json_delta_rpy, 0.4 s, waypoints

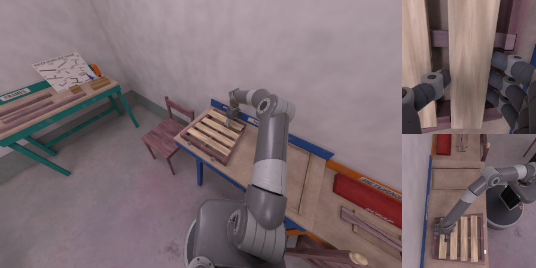R 797 -12 73, 15 -5 -99, 83 -53 16, 50, tips 0 -37 175, 30 37 178, 0 37 178, -30 37 178. Base. Camera 16 163 853, 63 5 -77, 8 -100 0

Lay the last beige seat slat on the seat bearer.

{"arm": {"position": {"x": -1.3, "y": -2.5, "z": -7.3}, "rotation": {"roll": 0.1, "pitch": -0.1, "yaw": 0.0}, "grip": 0.23, "thumb": {"thumb_x": 0.0, "thumb_y": 24.0, "thumb_z": -7.0}, "index": {"index_x": 0.0, "index_y": -14.2, "index_z": -3.0}, "middle": {"middle_x": 0.0, "middle_y": -14.3, "middle_z": -2.9}, "ring": {"ring_x": 0.0, "ring_y": -14.2, "ring_z": -2.8}}, "base": {"forward": 0.1, "left": 0.0, "turn_left": 0.0}}
